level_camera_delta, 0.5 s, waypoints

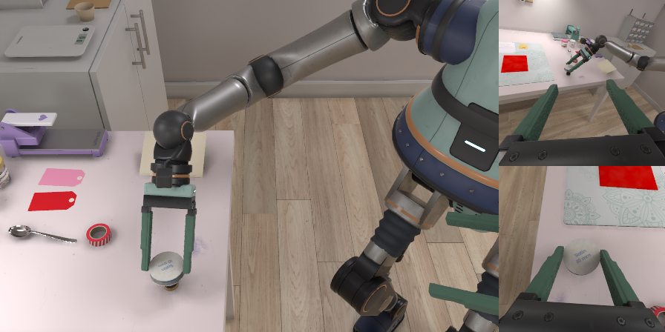R -152 699 497, -7 74 -67, -100 -1 9, 59. L 222 470 344, -83 31 47, 38 -32 87, 80. Camera 760, -1 69 73, 100 2 0

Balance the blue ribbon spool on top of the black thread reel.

R500502500500500500521 L500500500
